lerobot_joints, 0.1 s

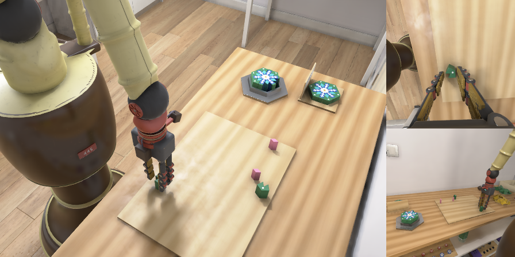R joints -9 9 43 107 -1 21 89, 452 69 59, -1 -1 -100, 98 18 -1, 37. Torso joints 254. Camera 855 -209 773, -47 48 -74, 71 70 1
{"j1.pos": -9.4, "j2.pos": 9.4, "j3.pos": 42.9, "j4.pos": 106.8, "j5.pos": -0.8, "j6.pos": 21.0, "j7.pos": 89.5, "grip.pos": 28, "t1.pos": 254.1}

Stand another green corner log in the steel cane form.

{"j1.pos": -9.4, "j2.pos": 9.4, "j3.pos": 42.9, "j4.pos": 106.8, "j5.pos": -0.8, "j6.pos": 21.0, "j7.pos": 89.5, "grip.pos": 0, "t1.pos": 254.1}
